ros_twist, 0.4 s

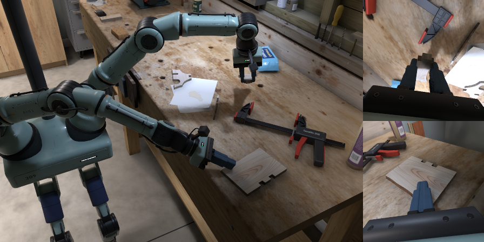R 419 460 37, 54 74 -40, 81 -59 0, 0. L 171 685 150, -14 27 -95, -55 -82 -15, 28. Camera 964 23 744, -70 35 -62, 44 90 0

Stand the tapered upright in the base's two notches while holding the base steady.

right_twist: {linear: {x: 0.000, y: 0.000, z: 0.000}, angular: {x: 0.00, y: 0.00, z: 0.00}}
right_gripper: {position: 0.000}
left_twist: {linear: {x: 0.161, y: -0.106, z: 0.079}, angular: {x: -0.20, y: -0.59, z: 0.29}}
left_gripper: {position: 0.000}
